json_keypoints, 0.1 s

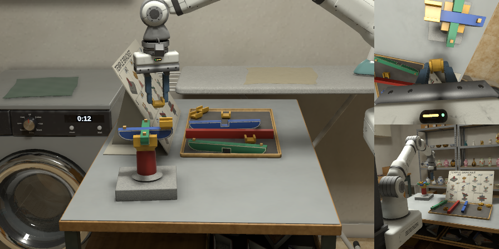R 739 90 209, 0 0 -100, 95 31 0, 32. Base. Camera 534 1645 648, 8 -95 -31, -100 -8 -2
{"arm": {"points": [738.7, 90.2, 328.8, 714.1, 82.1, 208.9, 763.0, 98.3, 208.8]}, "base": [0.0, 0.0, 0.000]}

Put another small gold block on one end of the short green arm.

{"arm": {"points": [754.0, 127.6, 341.5, 731.3, 123.3, 221.6, 776.0, 131.9, 221.5]}, "base": [0.2, 0.0, 0.000]}
